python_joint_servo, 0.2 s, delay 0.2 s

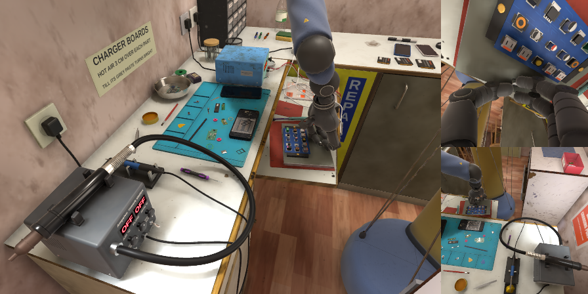R joints 76 50 -121 120 -68 -14 -114, 414 -322 784, -28 -8 -96, 4 -100 7, 2, tips 0 -14 159, 15 12 160, -15 10 160. Torso joints 853. Base. Camera 943 228 1382, -21 -72 -66, -95 31 -4
arm.servo_j([1.331, 0.880, -2.107, 2.086, -1.191, -0.250, -1.991])
arm.gripper.move(0.002)
arm.move_thumb(0.000, -0.014, 0.159)
arm.move_index(0.015, 0.012, 0.160)
arm.move_middle(-0.015, 0.010, 0.160)
torso.move(0.853)
base.move(0.000, 0.000, 0.000)

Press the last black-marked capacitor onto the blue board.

arm.servo_j([1.341, 0.880, -2.114, 2.093, -1.191, -0.246, -1.986])
arm.gripper.move(0.000)
arm.move_thumb(0.000, -0.010, 0.158)
arm.move_index(0.015, 0.008, 0.160)
arm.move_middle(-0.015, 0.007, 0.160)
